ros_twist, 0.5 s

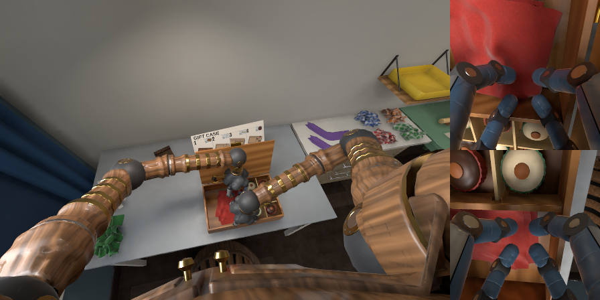R 321 -144 85, 10 -1 -99, -69 72 -8, 29, tips 0 -26 179, 23 -3 178, -1 22 177, -26 0 179. L 449 -143 84, -14 0 -99, 71 69 -10, 34, tips 0 27 179, 29 0 179, 1 -27 179, -27 0 179. Base. Camera 108 -16 1010, 55 -11 -83, -19 -98 0

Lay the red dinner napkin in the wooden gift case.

right_twist: {linear: {x: 0.001, y: 0.008, z: 0.001}, angular: {x: 0.00, y: 0.00, z: 0.00}}
right_gripper: {position: 0.037}
right_thumb: {thumb_x: 0.000, thumb_y: 0.000, thumb_z: 0.000}
right_index: {index_x: 0.002, index_y: 0.010, index_z: 0.002}
right_middle: {middle_x: 0.003, middle_y: 0.007, middle_z: 0.003}
right_ring: {ring_x: 0.000, ring_y: 0.000, ring_z: 0.000}
left_twist: {linear: {x: 0.002, y: 0.009, z: -0.005}, angular: {x: 0.00, y: 0.00, z: 0.00}}
left_gripper: {position: 0.032}
left_thumb: {thumb_x: 0.000, thumb_y: 0.000, thumb_z: 0.000}
left_index: {index_x: 0.000, index_y: 0.000, index_z: 0.000}
left_middle: {middle_x: 0.000, middle_y: 0.000, middle_z: 0.000}
left_ring: {ring_x: 0.000, ring_y: 0.000, ring_z: 0.000}
cmd_vel: {linear: {x: 0.000, y: 0.000}, angular: {z: 0.000}}
